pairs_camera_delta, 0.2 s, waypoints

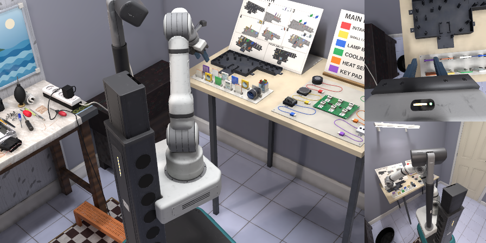R 92 -292 2298, 38 52 77, 73 35 -60, 44. Base. Camera 1968, -7 -82 -57

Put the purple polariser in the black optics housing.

position x=+0 y=+3 z=+2 | base forward=+0 left=+0 turn_left=+0.0
